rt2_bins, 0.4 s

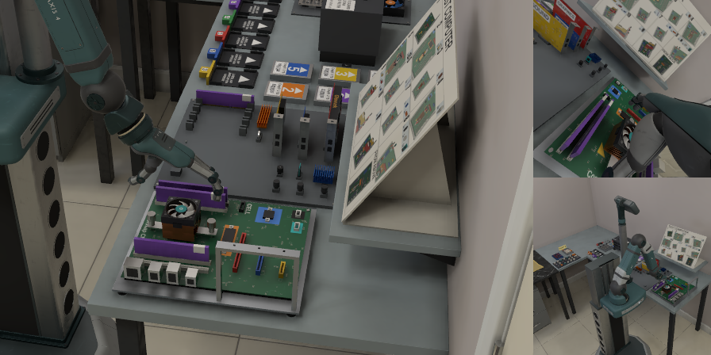R 58 460 84, 0 0 -100, 2 100 0, 96, tips 15 -33 109, 21 127 109, 4 128 111. Base. Camera 1235 811 1040, -79 -12 -60, -17 98 2

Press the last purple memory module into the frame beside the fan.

0 128 128 128 128 128 128 0 128 128 128 128 128 128 128 128 128 34 128 127
